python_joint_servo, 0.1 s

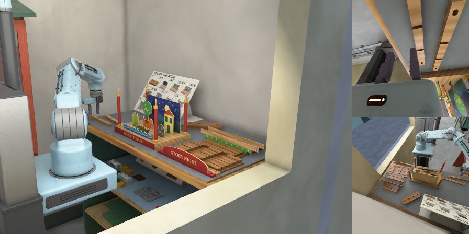R joints -66 67 -36 51 11 83 105, 477 552 72, 0 0 -100, 100 -4 0, 34. Torso joints 586. Camera -467 -1150 603, 64 71 -28, 75 -67 1
arm.servo_j([-1.152, 1.176, -0.625, 0.891, 0.194, 1.451, 1.835])
arm.gripper.move(0.034)
torso.move(0.586)

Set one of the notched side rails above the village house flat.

arm.servo_j([-1.152, 1.185, -0.621, 0.900, 0.209, 1.425, 1.839])
